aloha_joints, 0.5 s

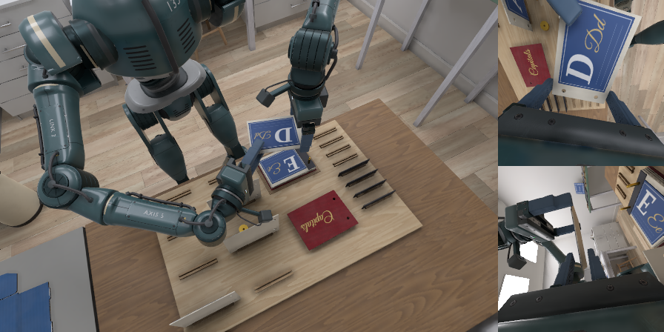R joints 72 24 -84 67 -13 73 -8, 464 40 188, -45 89 -1, 1 -1 -100, 26. L joints 119 33 -115 95 113 -79 116, 480 148 193, 1 -1 -100, -88 48 -1, 99. Torso joints 387. Base. Camera 750 -141 700, -45 23 -86, 58 81 -8
[2.071, 0.573, -2.011, 1.654, 1.980, -1.384, 2.020, 0.90, 1.258, 0.415, -1.465, 1.170, -0.227, 1.279, -0.135, 0.23, 0.387, 0.000, 0.000, 0.000]

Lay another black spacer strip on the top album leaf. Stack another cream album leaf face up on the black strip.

[2.071, 0.573, -2.010, 1.653, 1.981, -1.384, 2.020, 0.85, 1.262, 0.435, -1.457, 1.124, -0.229, 1.346, -0.145, 0.24, 0.387, 0.000, 0.000, 0.000]
